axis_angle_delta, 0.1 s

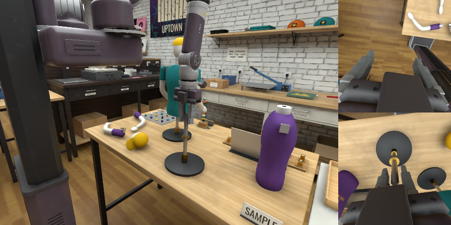R 313 -210 205, -1 1 -100, -14 99 1, 31. L 174 529 465, 0 0 -100, 0 -100 0, 94. Base. Camera -197 -635 441, 67 68 -30, 72 -70 2

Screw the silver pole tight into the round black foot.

right position: 0.0 0.0 -0.1; rotation: -0.02 0.03 1.00 2.0
left position: 0.0 0.0 0.0
base: 0.0 0.0 0.0
